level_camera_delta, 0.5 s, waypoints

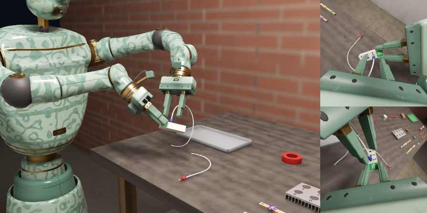R 4 305 1019, 72 65 -24, 17 -50 -85, 24. L 36 282 1042, -20 81 -54, -91 5 41, 36. Camera 436, 0 24 97, 100 1 0

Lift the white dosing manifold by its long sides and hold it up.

R500500500500500500476 L500500500500500500500
